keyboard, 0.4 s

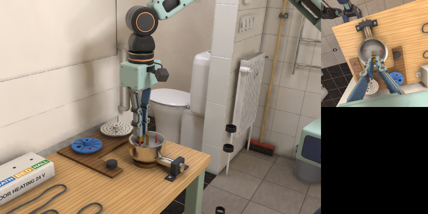R -41 361 763, 0 100 0, -56 0 -83, 9. Camera 454, 1 36 93, 100 -4 0

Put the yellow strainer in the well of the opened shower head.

> f12 x9
